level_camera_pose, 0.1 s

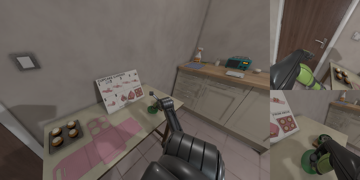R 148 503 554, -39 89 24, 54 1 84, 8, tips 15 31 123, 17 64 125, 6 44 64, -10 41 57, -21 41 52. L -484 316 -105, 11 46 88, 97 16 -21, 96, tips 15 12 123, 21 -106 124, 4 -106 125, -13 -107 122, -28 -104 102. Base. Head -51 31. Camera 562, 0 51 86, 100 0 0
R537626388461589524554501584008t500500500i500500500m500500500r500500500l500500500 L379579224511546588597516479096t500500500i500500500m500500500r500500500l500500500 B500500500 E500500

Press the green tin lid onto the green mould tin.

R540617391463589528561501579000t502518494i502482494m500501499r499501499
